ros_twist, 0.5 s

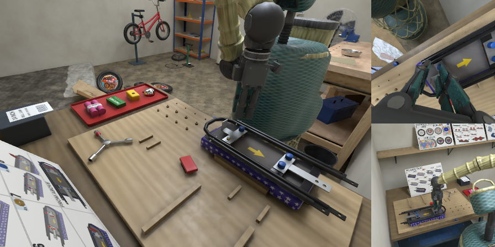R 516 160 133, 0 0 -100, 67 74 0, 23. Camera 978 428 415, -55 -62 -56, -77 64 5

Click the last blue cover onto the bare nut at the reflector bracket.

twist: {linear: {x: -0.067, y: -0.125, z: -0.025}, angular: {x: 0.01, y: 0.02, z: 0.64}}
gripper: {position: 0.027}
